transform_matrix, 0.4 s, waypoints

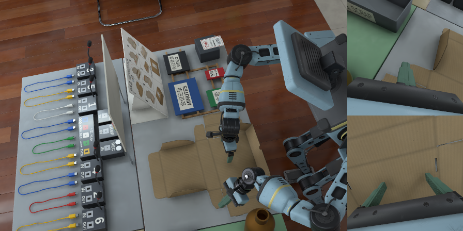R 534 2 807, 8 -1 -100, 0 -100 1, 104. L 622 262 834, 65 14 -75, 22 -98 0, 0. Base. Camera 773 825 2407, -2 -56 -83, -98 18 -10
right matrix: 0.997 0.001 0.081 0.534 0.002 -1.000 -0.010 0.002 0.081 0.010 -0.997 0.807; gripper: 0.104
left matrix: 0.733 0.216 0.645 0.622 0.165 -0.976 0.139 0.262 0.660 0.004 -0.751 0.834; gripper: 0.000
base: 0.000 0.000 0.000

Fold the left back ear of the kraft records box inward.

right matrix: 0.996 0.001 0.084 0.535 0.002 -1.000 -0.008 0.003 0.084 0.008 -0.996 0.788
left matrix: 0.727 0.218 0.651 0.628 0.164 -0.976 0.144 0.275 0.667 0.002 -0.745 0.797
